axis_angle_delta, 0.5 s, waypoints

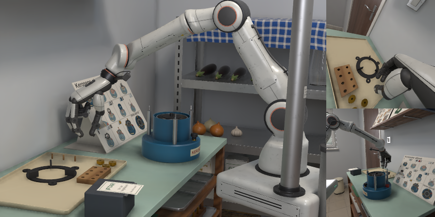R 645 331 133, 0 2 -100, 49 87 2, 20, tips 21 46 177, 34 87 178, 9 87 178, -14 57 94, -30 55 85. Base. Camera -789 1433 607, 68 -70 -21, -72 -70 2

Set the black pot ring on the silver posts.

position: 6.3 10.4 -6.4; rotation: 0.38 -0.38 -0.84 2.4; gripper: 1.9; thumb: 0.0 0.0 0.0; index: 0.0 0.0 0.0; middle: 0.0 0.0 0.0; ring: 0.0 0.0 -0.1; little: 0.0 0.0 0.0
base: 0.0 0.0 0.0
